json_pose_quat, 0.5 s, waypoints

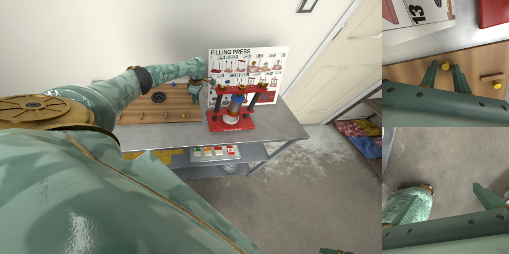R 351 -449 722, 0 0 -100, 0 -100 0, 110. L 580 389 833, 1 0 -100, -95 -30 0, 32. Base. Head 40 55. Camera 124 46 1358, 44 37 -82, 64 -77 0
{"right": {"position": [0.351, -0.449, 0.722], "rotation": [0.001, -1.000, 0.000, 0.002], "gripper": 0.110}, "left": {"position": [0.580, 0.389, 0.833], "rotation": [0.000, 0.805, -0.593, 0.003], "gripper": 0.032}, "base": [0.000, 0.000, 0.000], "head": [0.695, 0.954]}

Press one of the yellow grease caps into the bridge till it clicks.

{"left": {"position": [0.580, 0.389, 0.825], "rotation": [-0.001, 0.805, -0.593, 0.004]}}
